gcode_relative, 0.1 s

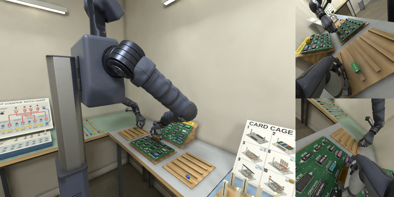R 443 46 31, 0 0 -100, -1 100 0, 36, tips 15 11 113, 15 80 113, 7 45 63, -10 42 56, -22 41 51. L 500 345 5, 0 -1 -100, -2 100 -1, 18, tips 17 -23 106, 17 -69 107, 6 -43 74, -10 -40 66, -21 -39 59. Base. Camera -169 -650 506, 60 78 -18, 79 -61 0

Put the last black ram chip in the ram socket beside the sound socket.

T1 G91 G1 X0.7 Y-0.5 Z2.0 A0.0 B0.0 C0.0 S30.5
T1 M100 (thumb) 0.0 2.9 -1.0
T1 M100 (index) 1.0 -3.3 0.1
T1 M100 (middle) 0.0 0.0 -1.0
T1 M100 (ring) 0.0 0.0 -1.0
T1 M100 (little) 0.0 0.0 -1.0
T2 G91 G1 X0.0 Y0.0 Z0.0 A0.0 B0.0 C0.0 S13.6
T2 M100 (thumb) 0.2 -1.6 0.0
T2 M100 (index) 0.3 1.1 0.0
